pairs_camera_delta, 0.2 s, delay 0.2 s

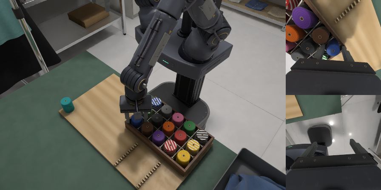R -207 -441 1068, 1 65 76, -66 -56 49, 110. L -24 94 854, 1 65 76, -100 3 0, 57. Base. Camera 780, -1 -65 -76

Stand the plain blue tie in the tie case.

R: position x=+0 y=+0 z=+0 rotation rx=+0.0 ry=+0.0 rz=+0.0 | L: position x=+0 y=-10 z=-12 | base forward=+0 left=+0 turn_left=+0.0
